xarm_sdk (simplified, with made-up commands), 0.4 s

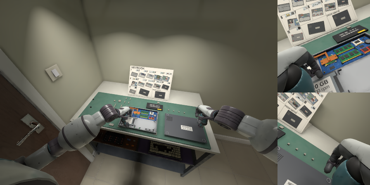R 597 -280 142, 7 0 -100, 100 1 7, 16, tips 24 33 133, 26 84 136, 9 54 93. L 565 199 34, 0 -22 -97, -100 1 0, 35, tips 24 -21 143, 23 -98 147, 8 -55 79. Base. Head 13 41. Camera 131 19 721, 74 17 -65, 22 -98 0
right.set_servo_cartesian([597.2, -280.1, 141.5, 176.2, -0.1, 90.3])
right.set_gripper_position(113)
right.move_thumb(24.1, 32.9, 133.5)
right.move_index(25.9, 83.8, 135.7)
right.move_middle(8.8, 54.3, 92.6)
left.set_servo_cartesian([564.8, 198.7, 33.9, -179.9, -13.0, -90.3])
left.set_gripper_position(251)
left.move_thumb(23.7, -21.4, 142.7)
left.move_index(22.9, -98.5, 147.4)
left.move_middle(8.4, -55.3, 79.0)
base.move(0.0, 0.0, 0.0)
head.move(12.8, 40.9)

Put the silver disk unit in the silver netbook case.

right.set_servo_cartesian([597.3, -280.1, 141.3, 176.2, -0.1, 90.3])
right.set_gripper_position(115)
right.move_thumb(24.1, 32.5, 133.5)
right.move_index(25.9, 83.9, 135.7)
right.move_middle(8.8, 54.3, 92.7)
left.set_servo_cartesian([564.9, 198.7, 51.2, -179.7, -13.0, -90.3])
left.set_gripper_position(270)
left.move_thumb(22.7, -17.8, 145.4)
left.move_index(22.9, -98.2, 147.4)
left.move_middle(8.4, -54.8, 83.0)
base.move(-0.1, -0.1, 0.0)
